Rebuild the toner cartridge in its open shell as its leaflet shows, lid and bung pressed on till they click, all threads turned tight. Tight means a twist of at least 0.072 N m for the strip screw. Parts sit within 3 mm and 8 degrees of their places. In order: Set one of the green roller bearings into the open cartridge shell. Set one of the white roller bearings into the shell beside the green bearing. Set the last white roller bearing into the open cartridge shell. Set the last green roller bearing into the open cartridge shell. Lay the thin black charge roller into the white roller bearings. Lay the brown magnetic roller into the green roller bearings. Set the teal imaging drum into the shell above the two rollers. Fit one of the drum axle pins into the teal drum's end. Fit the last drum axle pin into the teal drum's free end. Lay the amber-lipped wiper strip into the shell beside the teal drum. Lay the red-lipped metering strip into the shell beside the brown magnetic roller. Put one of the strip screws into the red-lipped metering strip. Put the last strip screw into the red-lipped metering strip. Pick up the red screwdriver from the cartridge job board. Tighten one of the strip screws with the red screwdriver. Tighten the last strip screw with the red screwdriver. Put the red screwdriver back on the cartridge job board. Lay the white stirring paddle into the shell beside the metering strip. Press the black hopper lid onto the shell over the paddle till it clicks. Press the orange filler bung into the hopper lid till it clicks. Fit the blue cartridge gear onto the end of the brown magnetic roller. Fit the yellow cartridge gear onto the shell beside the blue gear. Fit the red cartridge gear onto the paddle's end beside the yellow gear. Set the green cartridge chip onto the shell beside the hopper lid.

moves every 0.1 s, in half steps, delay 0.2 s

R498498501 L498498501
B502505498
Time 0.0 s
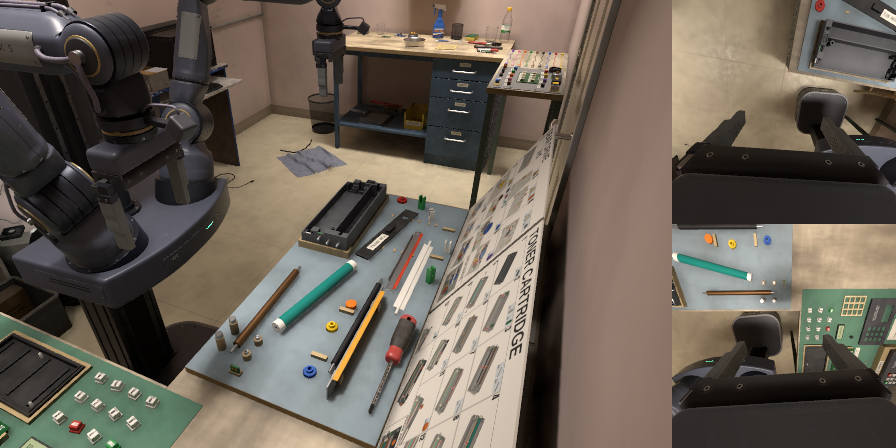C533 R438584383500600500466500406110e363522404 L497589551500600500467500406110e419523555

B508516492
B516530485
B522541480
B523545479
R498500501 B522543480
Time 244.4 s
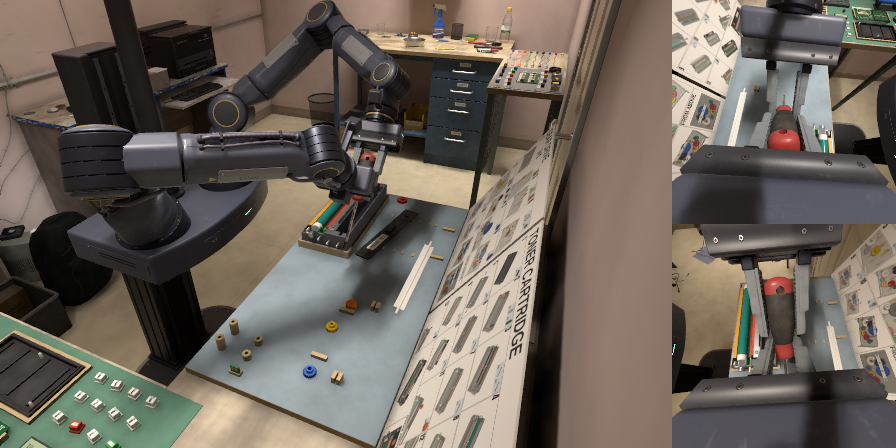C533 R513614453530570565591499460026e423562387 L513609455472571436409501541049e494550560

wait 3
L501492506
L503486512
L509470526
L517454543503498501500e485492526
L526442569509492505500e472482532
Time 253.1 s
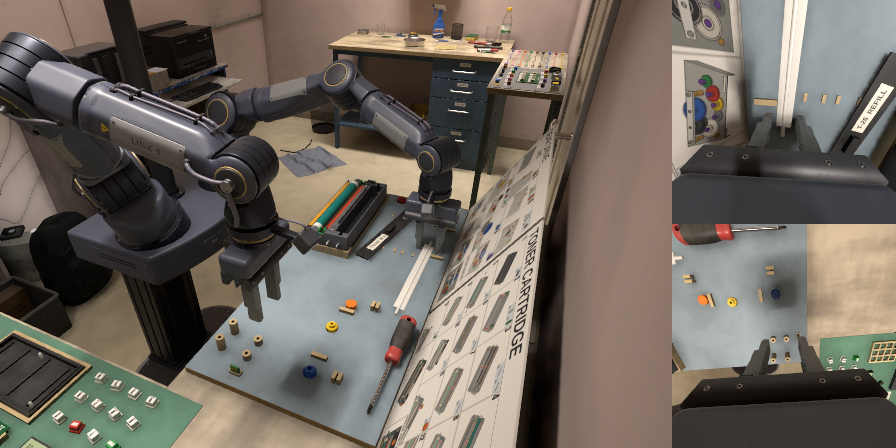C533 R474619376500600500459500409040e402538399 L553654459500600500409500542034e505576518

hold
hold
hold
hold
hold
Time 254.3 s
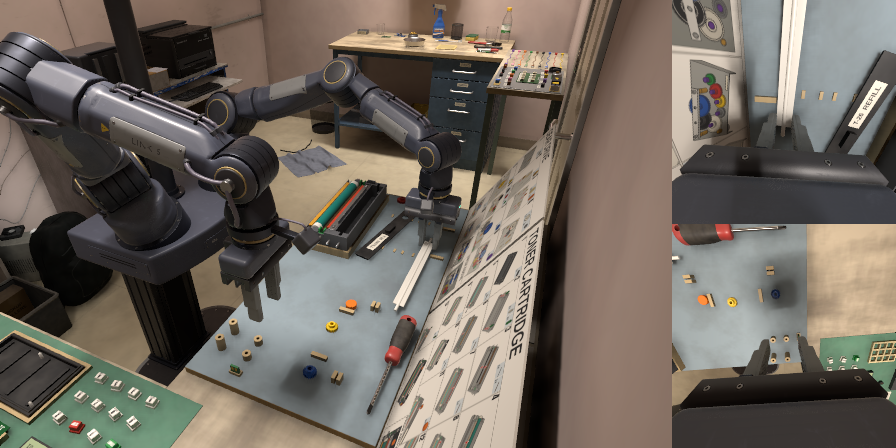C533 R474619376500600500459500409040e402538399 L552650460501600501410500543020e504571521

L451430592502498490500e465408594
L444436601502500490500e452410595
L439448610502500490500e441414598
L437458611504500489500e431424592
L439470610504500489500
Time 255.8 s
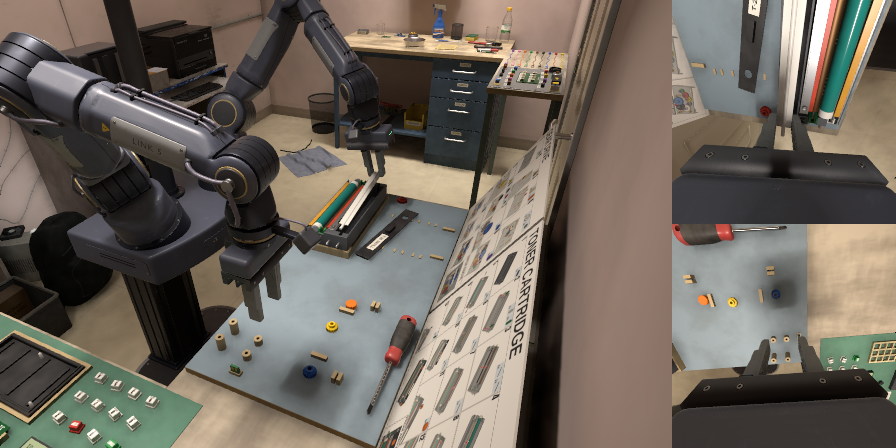C533 R474619376500600500459500409040e402538399 L526632509521598504411517543020e477534563

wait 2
L499506498500498500500
L499514498
L497518499
L497520499500500500500
L497522499
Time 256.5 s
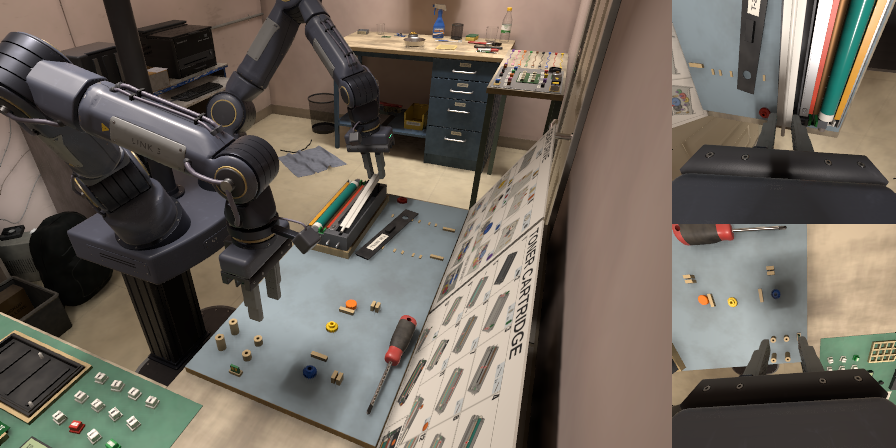C533 R474619376500600500459500409040e402538399 L526634508521598504411517542020e478535562

L497522499
L498514501
L498508501
hold
hold
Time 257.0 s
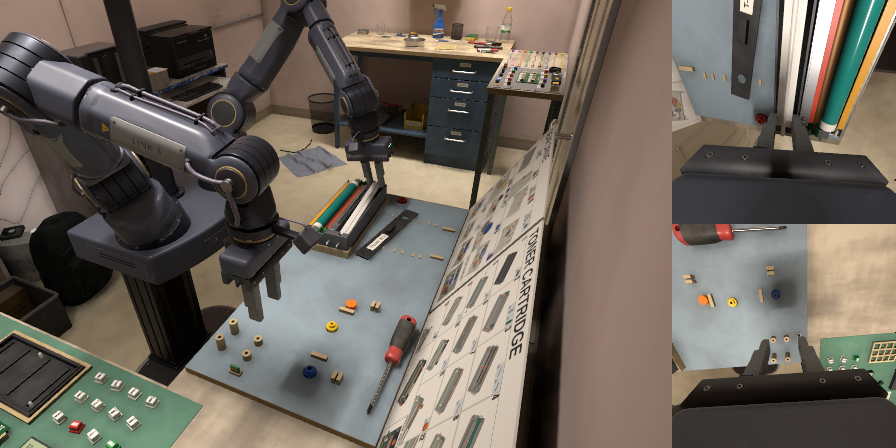C533 R474619376500600500459500409040e402538399 L526639508520598504411517542020e481537560

hold
L498498501500500500510
L500498500500500500506
hold
hold
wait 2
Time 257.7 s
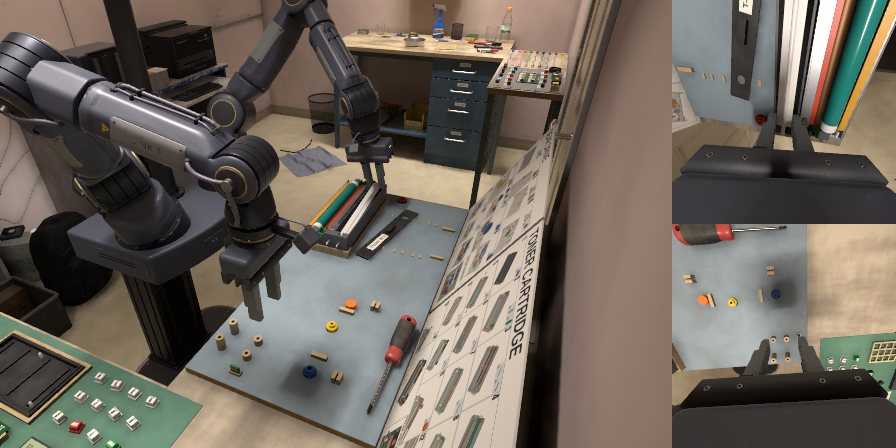C533 R474619376500600500459500409040e402538399 L526639508520598504411517542026e481537560

hold
hold
hold
L496492502
L496484500
L492468492501502502500
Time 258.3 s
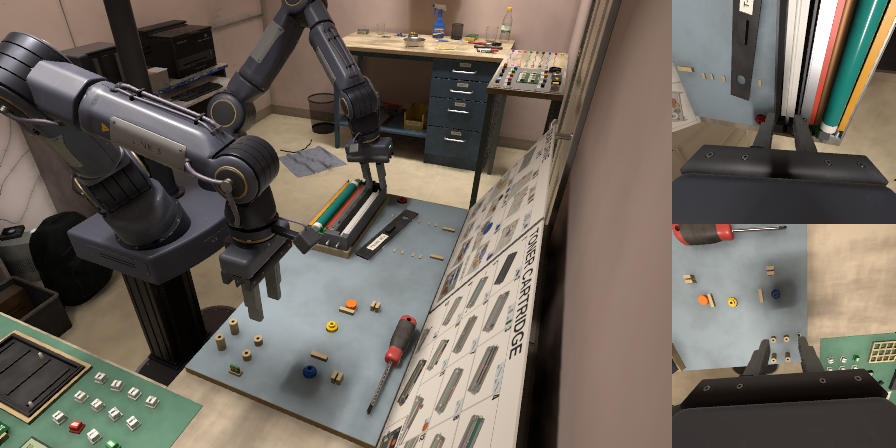C533 R474619376500600500459500409040e402538399 L526638508520598504411517542026e481536560

L495456478500504504500
L507464440498510510500
L521486403498516516500
L529518387498520521500
L531542392498520521500
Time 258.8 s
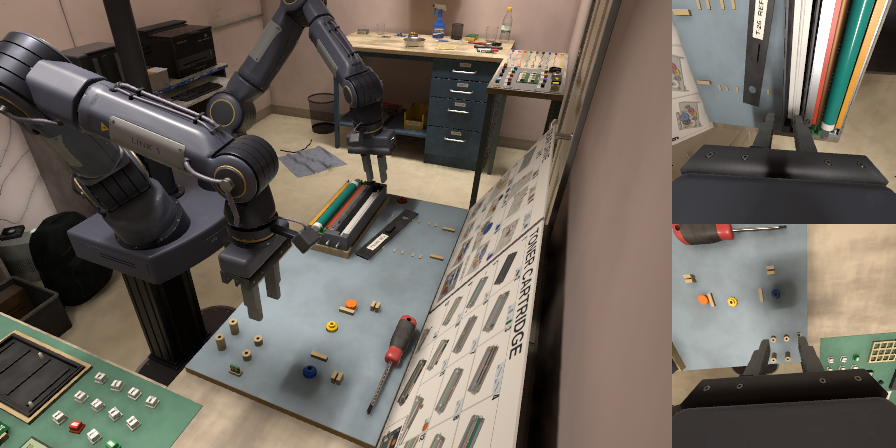C533 R474619377500600499459500409040e402538399 L527632495513599503413510549026e485539555

L523552418496516515500
L512552449496510511500
L506538478
L502526495500502500500e515524494
L500516500
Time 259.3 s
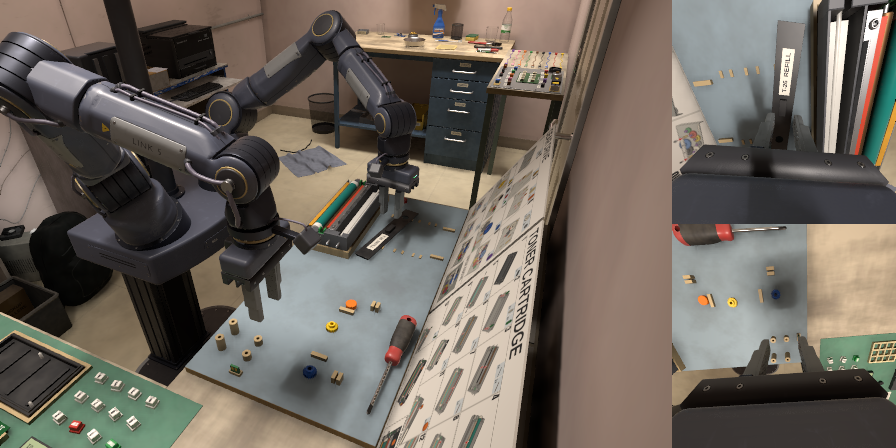C533 R474619376500600500459500409040e402538399 L532644476500600500419500559026e499554541

L499508503
L499502503
hold
hold
hold
hold
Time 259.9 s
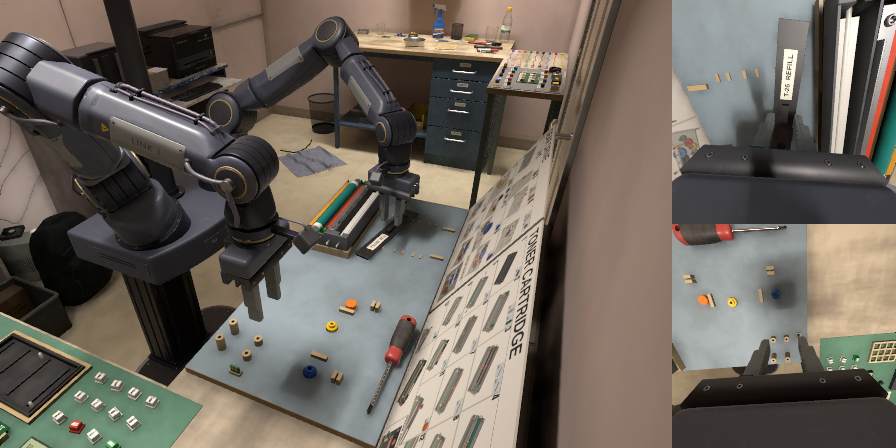C533 R474619376500600500459500409040e402538399 L533646476501600500419500559026e500556541

L498506501498500501500
L496514502
L496522502498502501500
L498524501498502501500
L499520503
L499512503
hold
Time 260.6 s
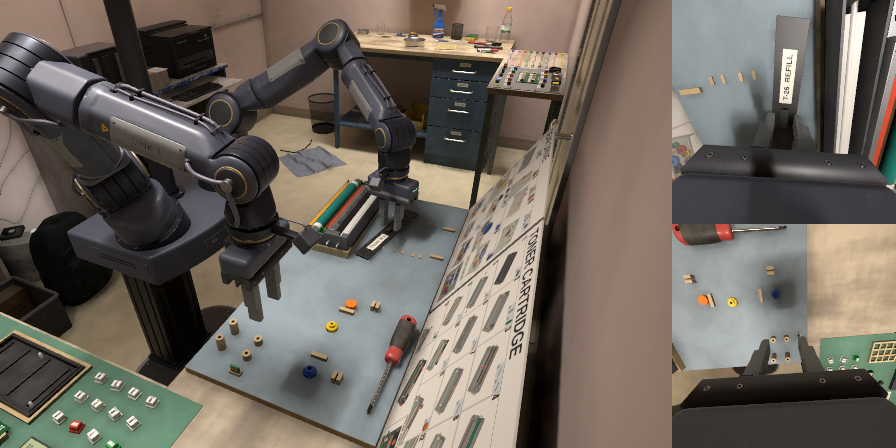C533 R474619376500600500459500409040e402538399 L532651476500600499420500560026e502559540

hold
L498498501500500500474
hold
hold
hold
hold
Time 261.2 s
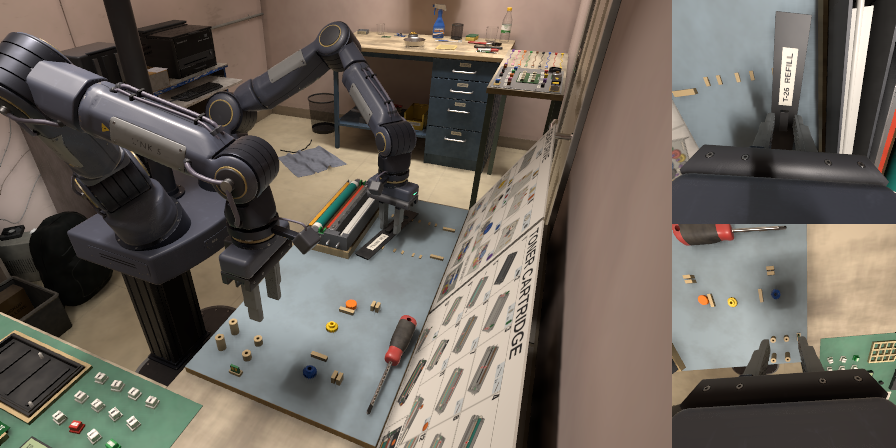C533 R474619376500600500459500409040e402538399 L532652476500600499420500560022e502559540

hold
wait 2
L499492503
L499482503
L497460503
L493436505
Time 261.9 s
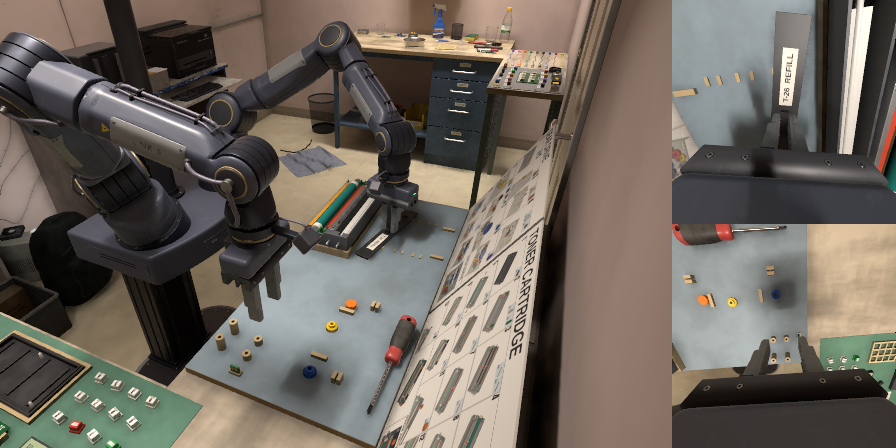C533 R474619376500600500459500409040e402538399 L532651476499600499420500560011e501558541

L480406513500494500500
L462386523500488500500
L435406537500478500500
L421450548501470502500
L438506538501476502500
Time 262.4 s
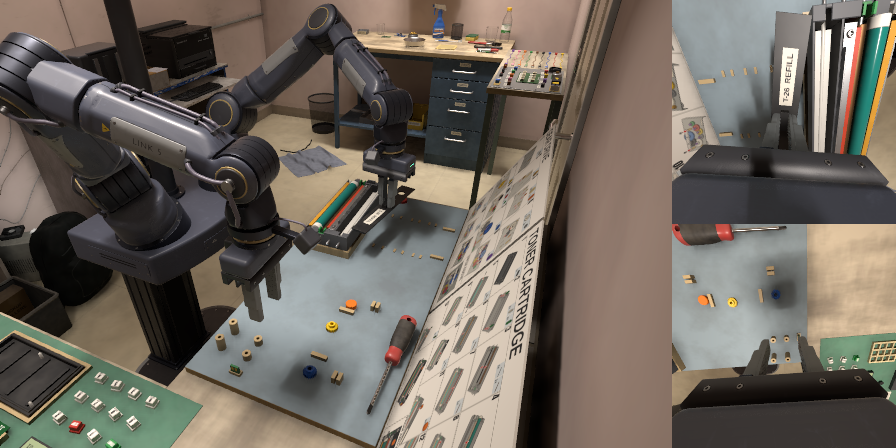C533 R474619376500600500459500409040e402538399 L527630480500600498416501555011e491544548

L466546522501486502500
L487550510
L495532504e515514500
L496516502
L498510501
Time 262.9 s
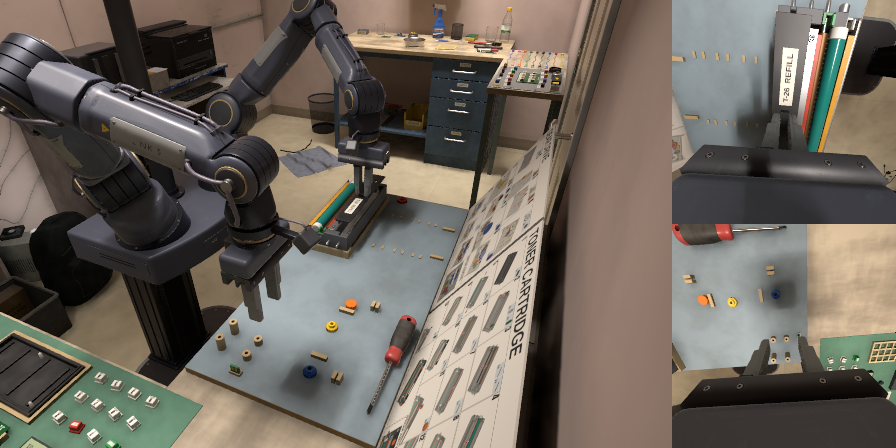C533 R474619376500600500459500409040e402538399 L516634486499600499409500541011e488541552

hold
hold
hold
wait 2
L498504501
L498512501
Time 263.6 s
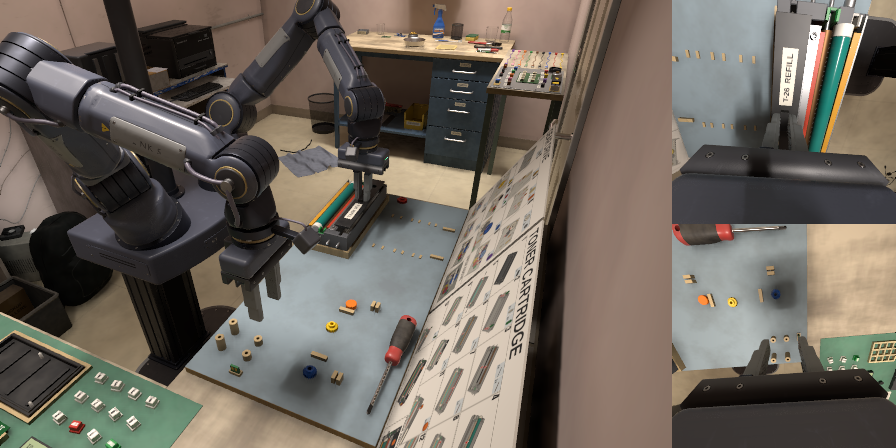C533 R474619376500600500459500409040e402538399 L516636486500600499409500542011e489542551

L498514501
L501510502
L499506503
L499504503
hold
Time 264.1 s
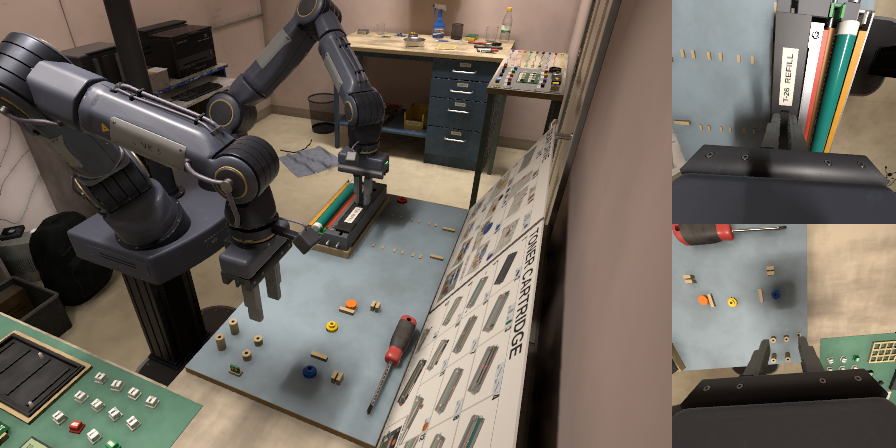C533 R474619376500600500459500409040e402538399 L516639486500600499409500542011e490543551

hold
L498504501
L498508501
L498514501
L499522503
L499522503
L499524503
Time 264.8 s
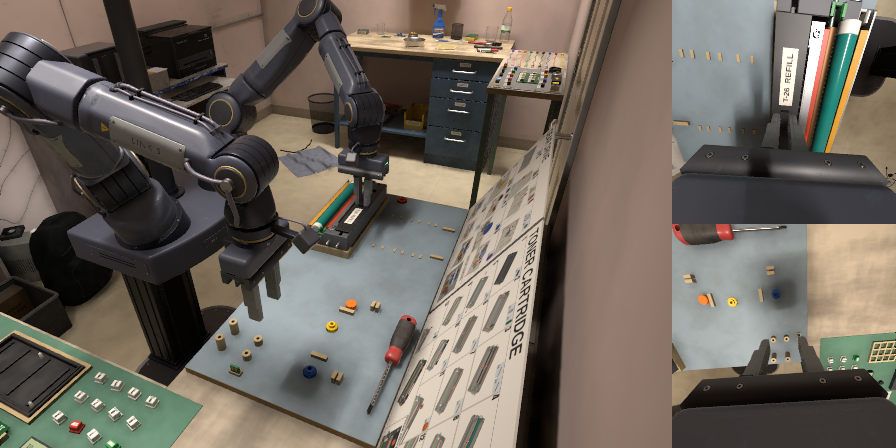C533 R473619377500600500459500409040e402538399 L516640486500600499409500542011e490543551

L499526503
L499524503
L499520503
L499516503
L499508503
L499500503
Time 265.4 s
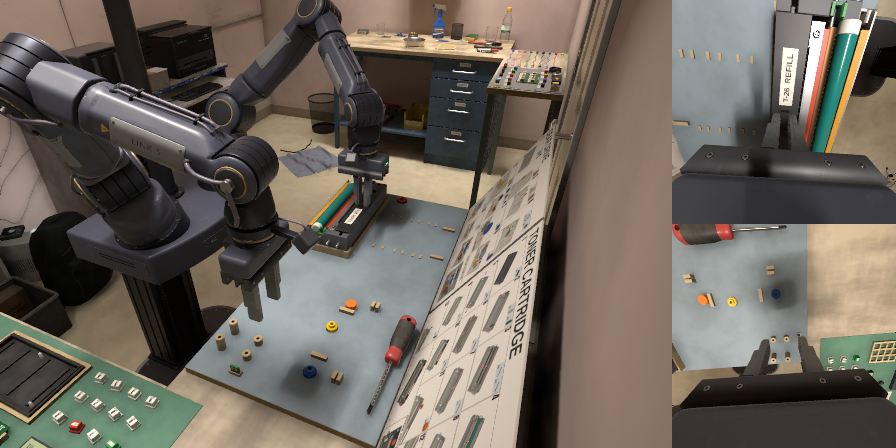C533 R474619376500600500459500409040e402538399 L516640486500600499409500542011e490544551

L499498503
L499494503
hold
L498494501
hold
hold
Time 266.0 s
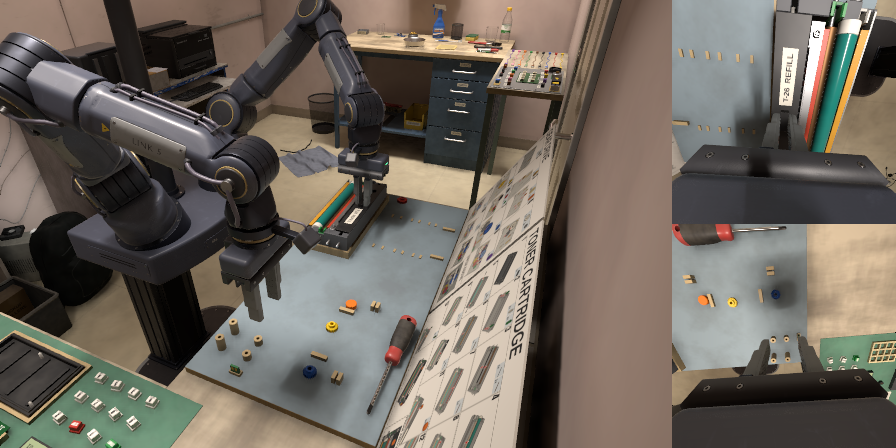C533 R474619376500600500459500409040e402538399 L516640486500600499409500542011e490543551

L498496501500500500510
L498498501500500500508
hold
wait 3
L499500503
hold
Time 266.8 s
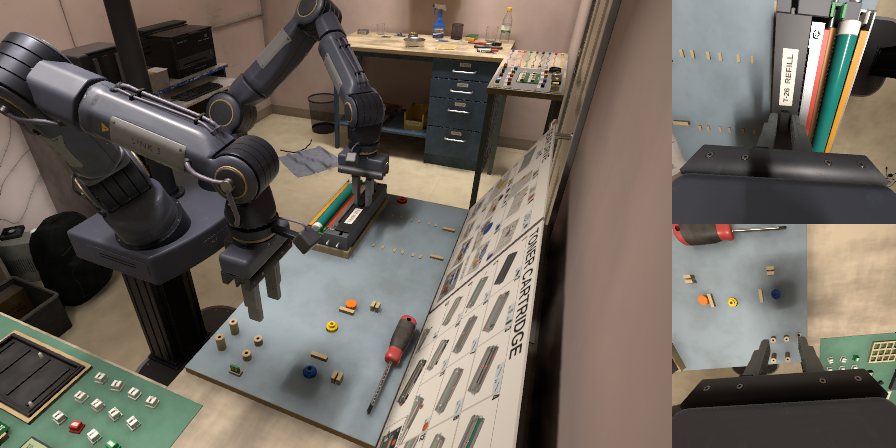C533 R474619376500600500459500409040e402538399 L516640486500600499409500542019e490543551

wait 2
L499494503
L498486501500500500516
L498470495
L496460480
L493462444
L488474409
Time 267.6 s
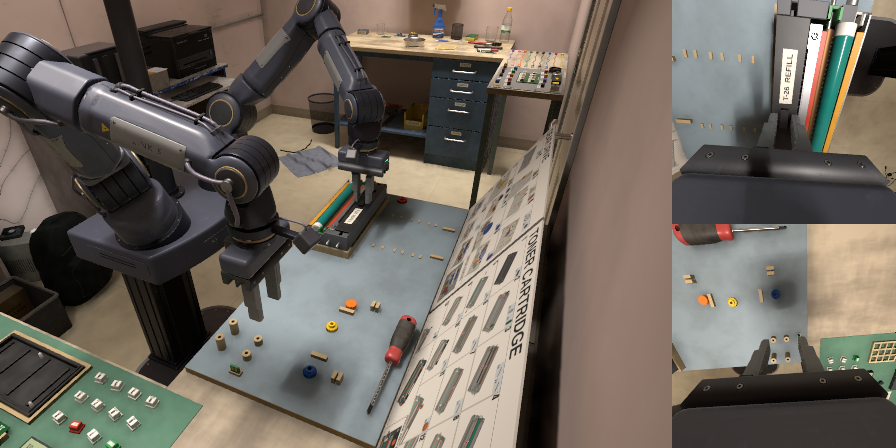C533 R474619376500600500459500409040e402538399 L516635485500600499409500541030e488541550

L485488382
L484498369
L486506369e519548389
L486510369e510554384
L484518369e500560380
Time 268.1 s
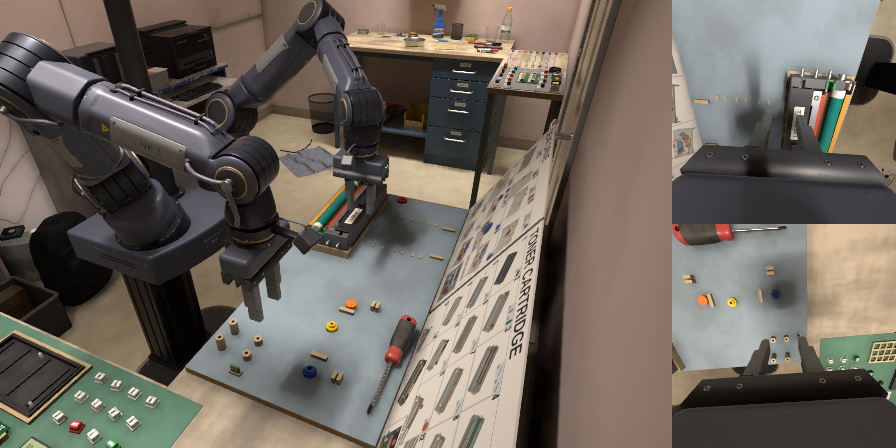C533 R474619376500600500459500409040e402538399 L512631457499600500409500542035e493549526

L485524371499498498500e487566377
L485532377
L489538391499500498500
L492540418
L495534450
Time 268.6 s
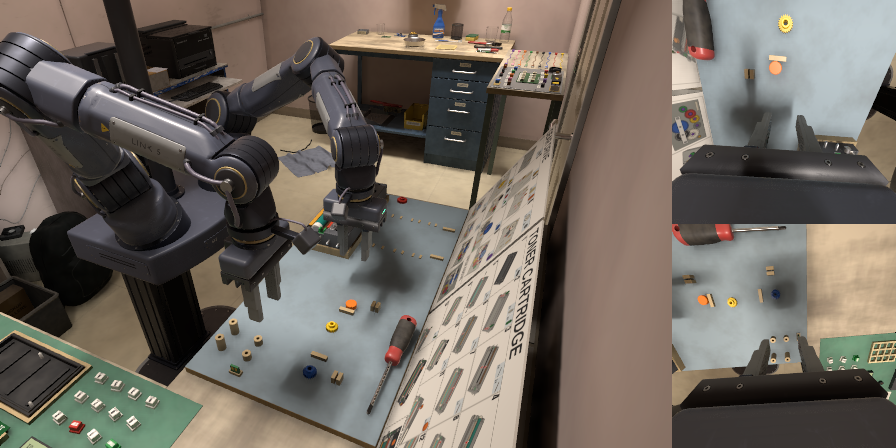C533 R474619376500600500459500409040e402538399 L508639420500600500409500541035e488567495

L498528477
L499522494
L500512500
L499506503
L499502503
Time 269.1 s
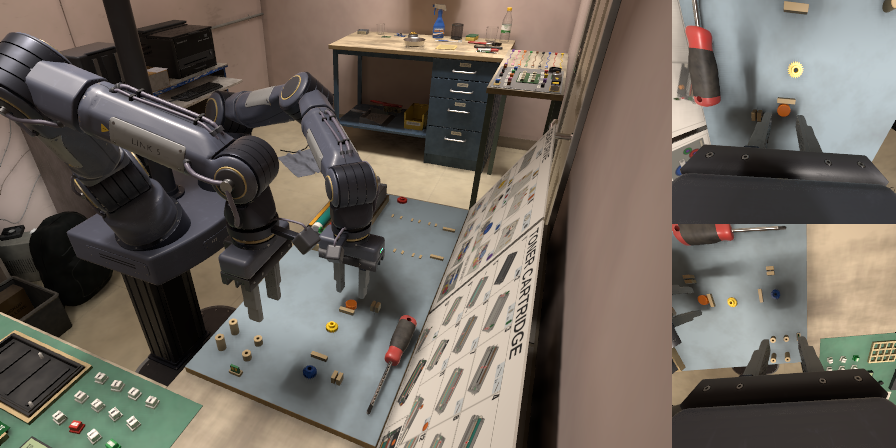C533 R474619376500600500459500409040e402538399 L507646412500600500409500541035e485575487

hold
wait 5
L500498504
hold
hold
hold
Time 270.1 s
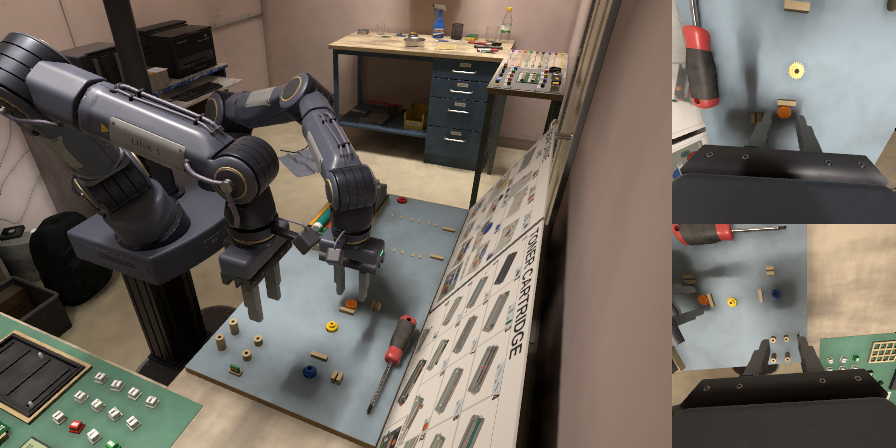C533 R474619376500600500459500409040e402538399 L507646413500600500409500541035e485575487

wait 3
L499506503
L500514504
L500522504
L500524504
L497520503
L499510503500500500500
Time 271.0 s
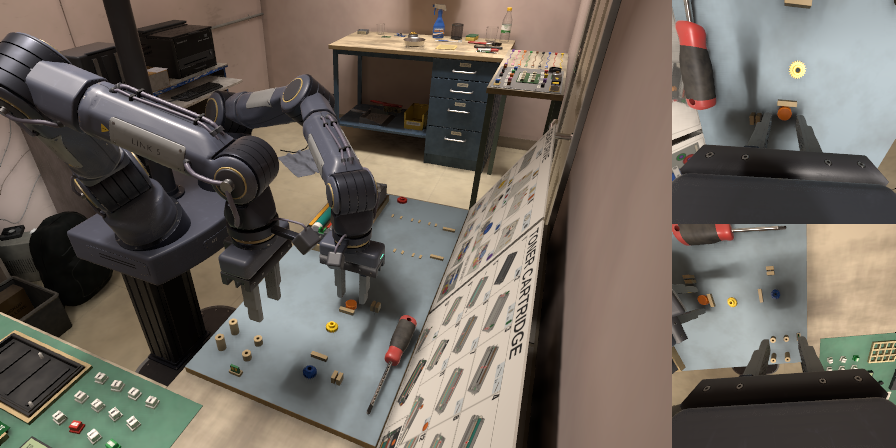C533 R474619376500600500459500409040e402538399 L507651413500600500409500541035e485577487

L499504503
hold
L499498503500500500465
hold
hold
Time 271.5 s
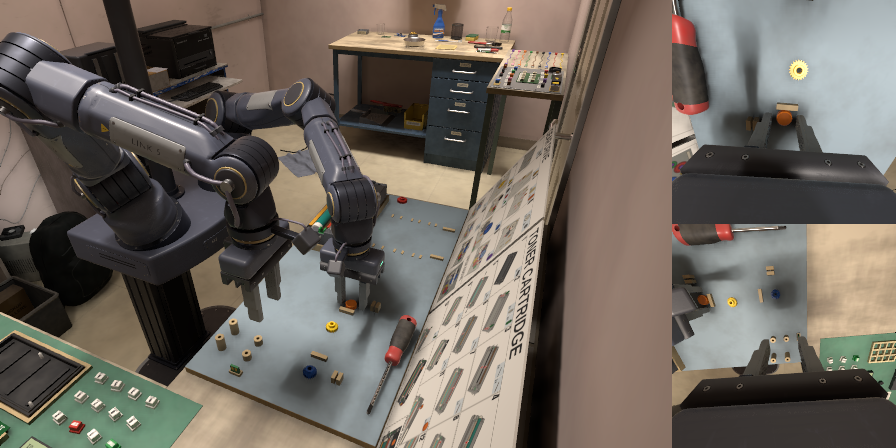C533 R474619376500600500459500409040e402538399 L508653413500600500409500541035e486578487

hold
hold
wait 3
L499494503
L498486505
L500470515500494500500
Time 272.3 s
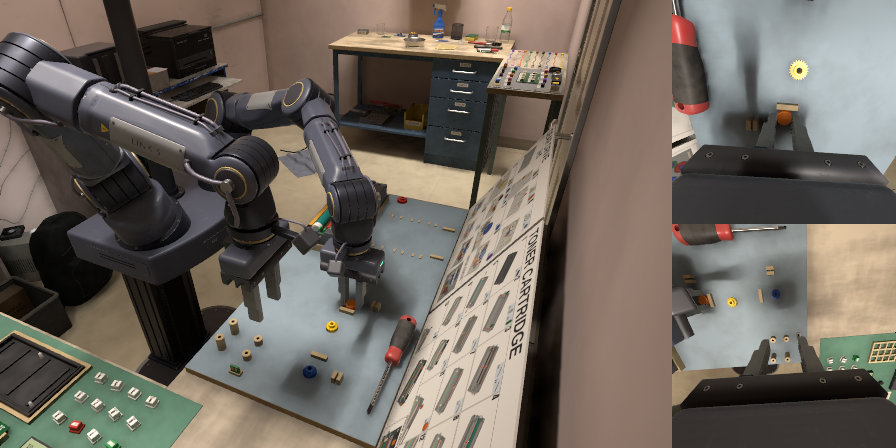C533 R474619376500600500459500409040e402538399 L508653413500600500409500541020e485578487

L503456531500486500500
L508448564500470500500
L514448597500452500500e531426591
L518452621501442502500
L518460630501440502500
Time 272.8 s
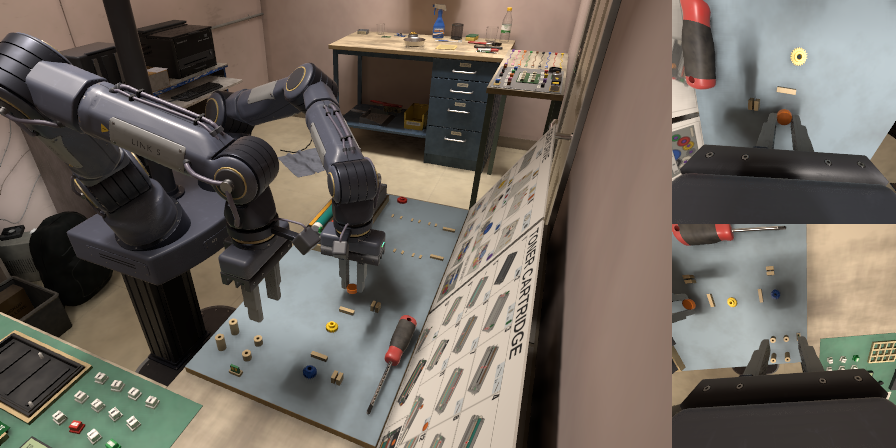C533 R474619376500600500459500409040e402538399 L509643422501600500403501526020e490564500

L518466634501438502500
L518470634501440502500
L520476635500440500500
L521480637500438500500
L520484635501438502500
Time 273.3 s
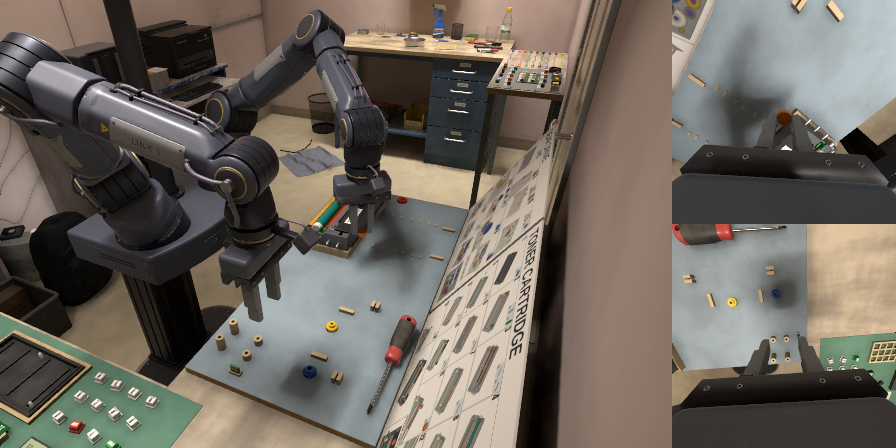C533 R474619376500600500459500409040e402538399 L515634457500600500405500470020e490545529

L519488633501438502500
L518496630501436502500
L516502615500440500500
L512510593502448499500e480488544
L508514564503460501500
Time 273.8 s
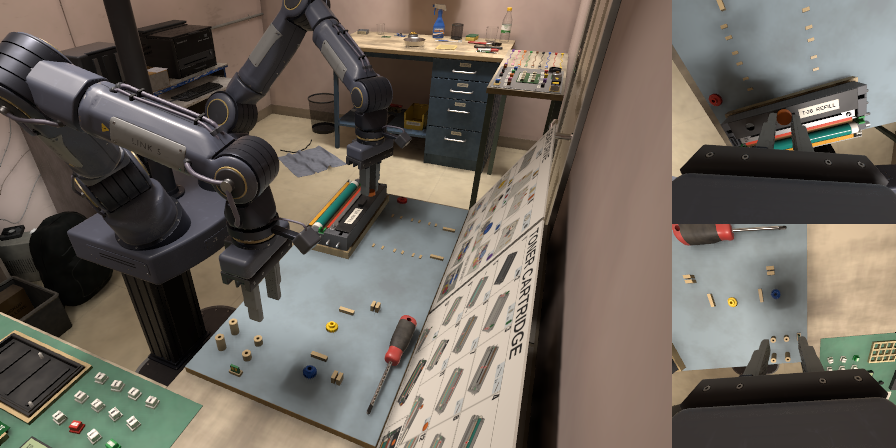C533 R474619376500600500459500409040e402538399 L521631495500600499442499419020e480534550

L505518535501478502500
L502518514500492500500
L500512504
L498506501
L498502501
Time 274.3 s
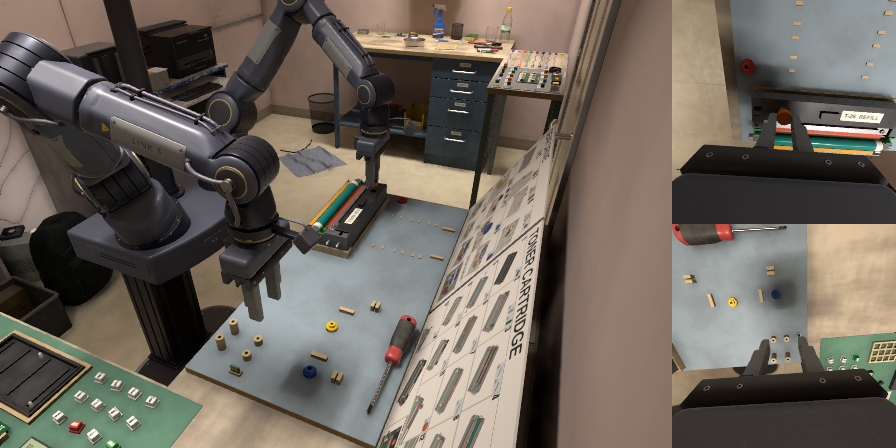C533 R474619376500600500459500409040e402538399 L523636504499600500459500409020e480534554

hold
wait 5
L497498499
hold
hold
hold
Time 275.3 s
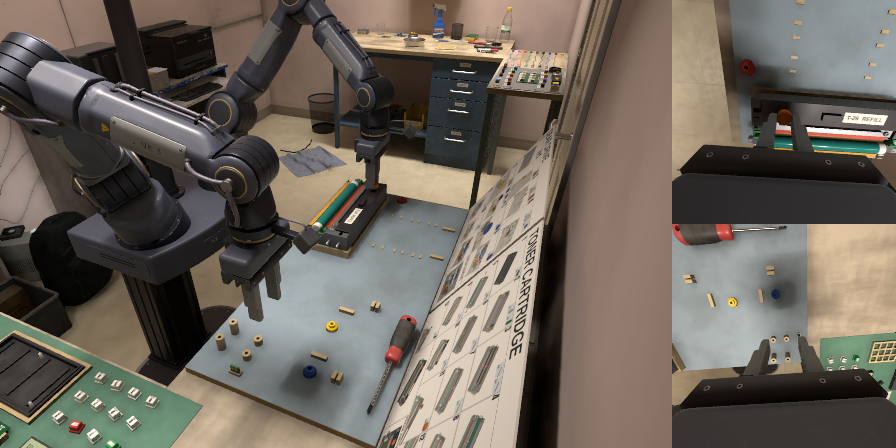C533 R474619376500600500459500409040e402538399 L523636504499600500458500409020e480534554

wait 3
L498506501499498498500
L498510501
L498512501
L499510503
L499508503
hold
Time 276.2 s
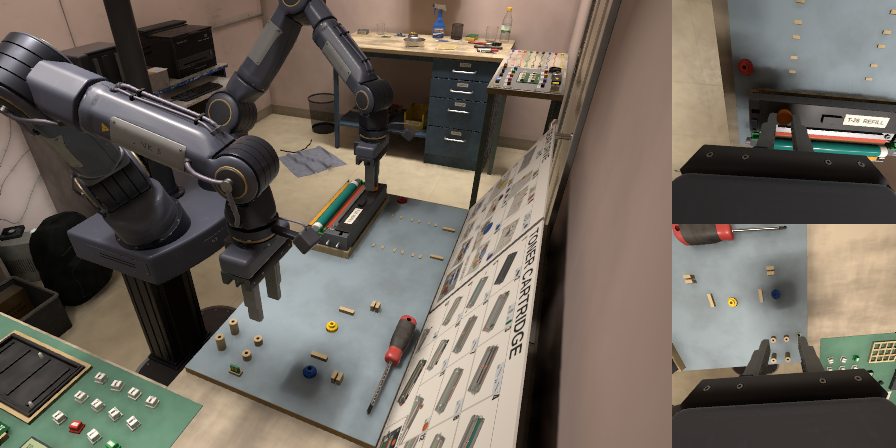C533 R474619376500600500459500409040e402538399 L522638503500600500459500409020e481535553

hold
L498506501
L498510501
L499516503
L499522503
L499526503
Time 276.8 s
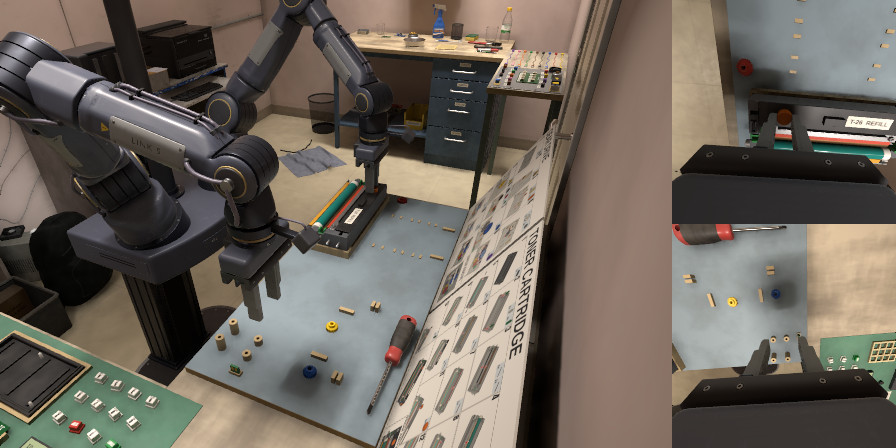C533 R473619377500600500459500409040e402538399 L522639504501600500459500409020e481535553

L499528503
hold
L497520503
L497516503
L497510503
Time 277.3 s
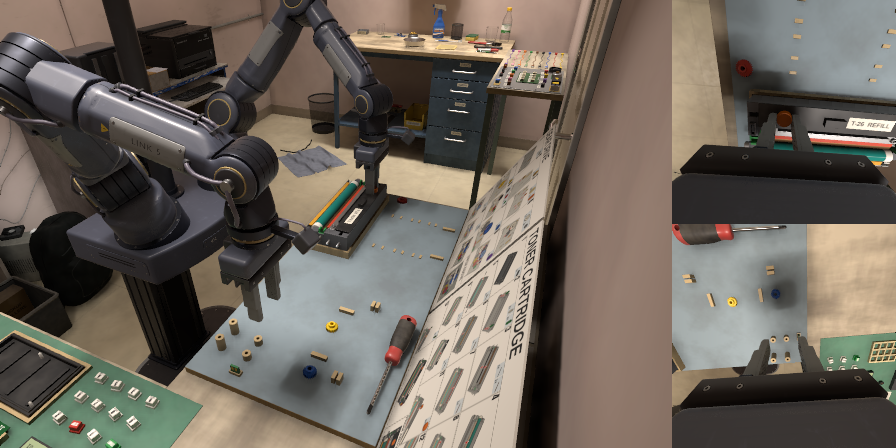C533 R474619376500600500459500409040e402538399 L523640503501600499459500409020e481536552

L497504503
L497496503
L497492503
L498492501
L498494501
hold
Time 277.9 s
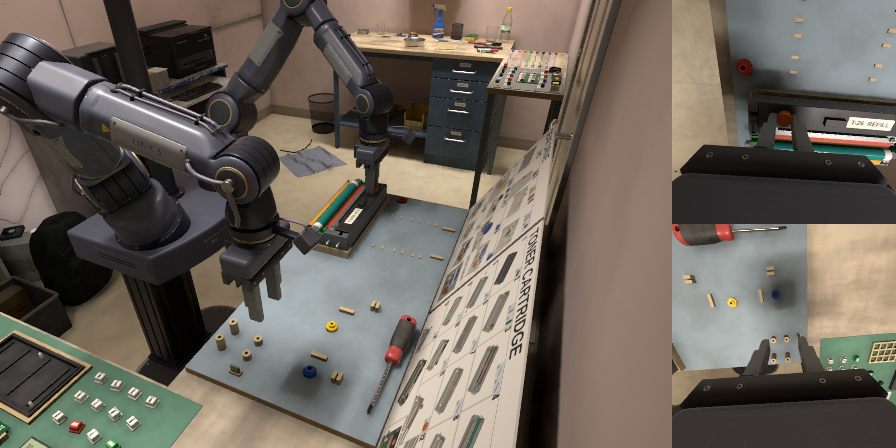C533 R474619376500600500459500409040e402538399 L522639504500600500459500409020e481535553

hold
hold
L498498501500500500510
L498498501500500500509
hold
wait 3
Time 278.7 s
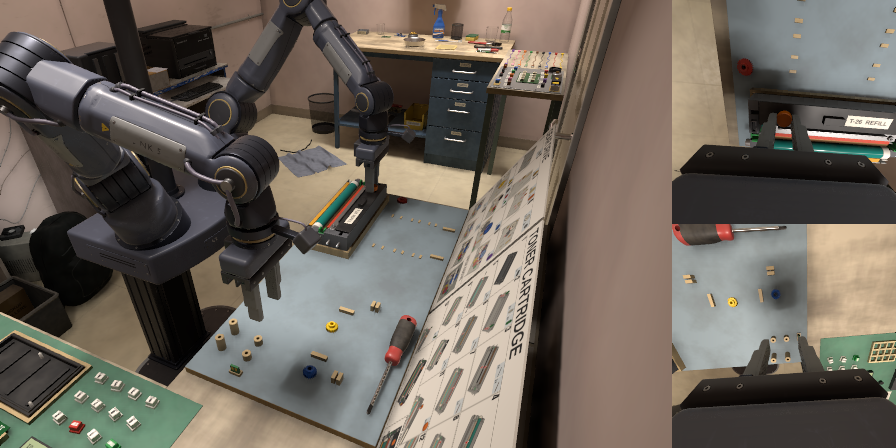C533 R474619376500600500459500409040e402538399 L522639504500600500459500409030e481535553

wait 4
L498494501
L498488501
L500486500
L498488501
hold
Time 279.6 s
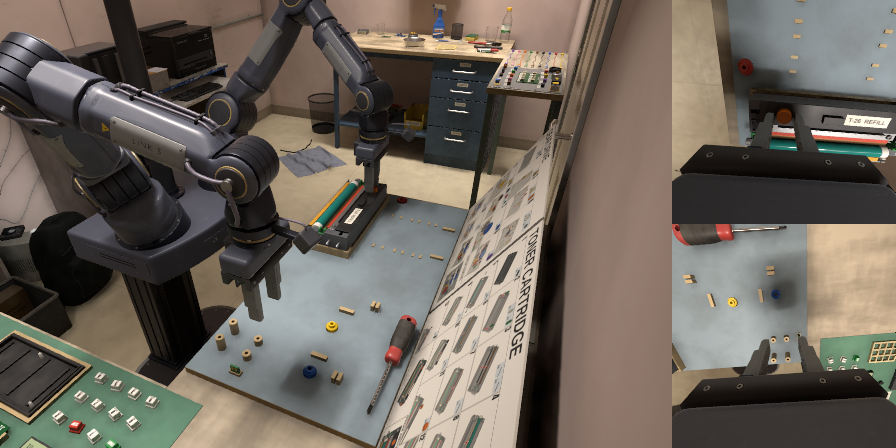C533 R474619376500600500459500409040e402538399 L522637503500600500459500409029e480535553

hold
L499498503500500500471
hold
hold
hold
hold
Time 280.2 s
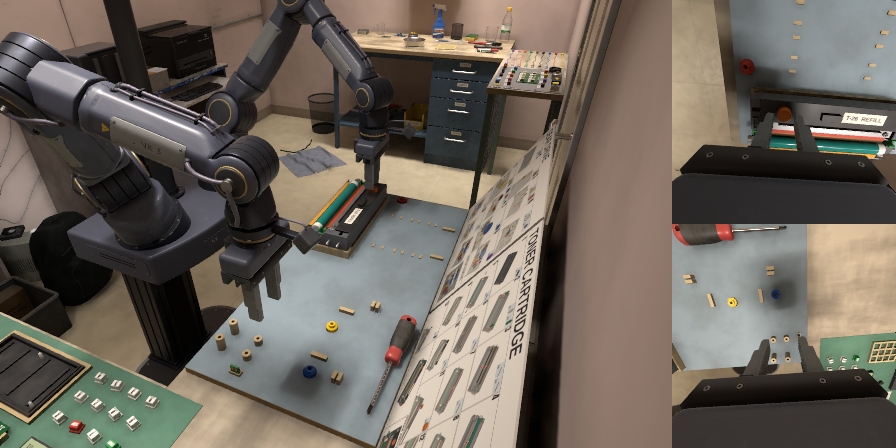C533 R474619376500600500459500409040e402538399 L522636504500600500459500409018e479534553

hold
hold
hold
L498504501
L498508501
L498508501
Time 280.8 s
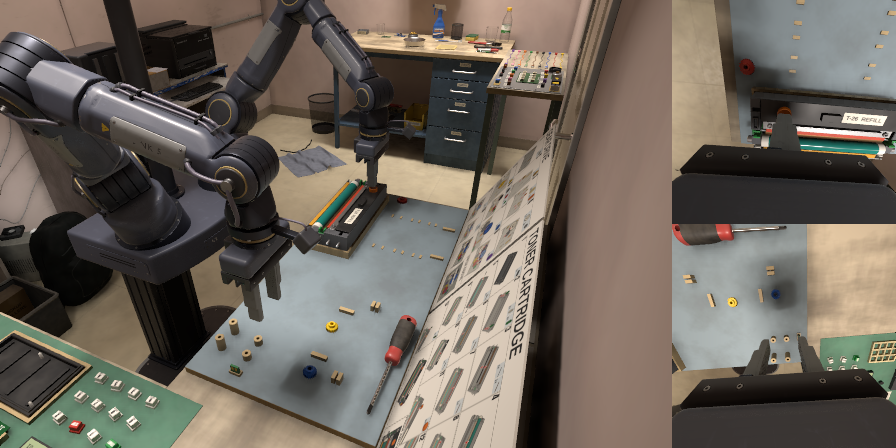C533 R474619376500600500459500409040e402538399 L522636504500600500459500409000e480534553

L498506501
hold
hold
L499506503
L499512503
L499518503
